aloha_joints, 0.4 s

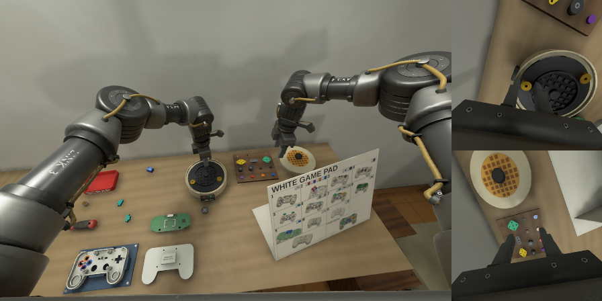R joints 100 21 -120 78 -66 12 55, 624 -249 156, 0 0 -100, -100 -5 0, 50. L joints 89 -1 -123 57 -59 17 78, 635 70 77, -1 0 -100, -96 -26 1, 28. Torso joints 804. Base. Camera 156 -29 701, 65 1 -76, -1 -100 -2
[1.549, -0.011, -2.155, 0.988, -1.037, 0.290, 1.356, 0.26, 1.737, 0.361, -2.090, 1.367, -1.157, 0.216, 0.963, 0.46, 0.804, 0.000, 0.000, 0.000]

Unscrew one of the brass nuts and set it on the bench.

[1.562, -0.013, -2.186, 1.005, -1.015, 0.307, 0.375, 0.26, 1.737, 0.360, -2.090, 1.366, -1.158, 0.217, 0.963, 0.46, 0.803, 0.000, 0.000, 0.000]
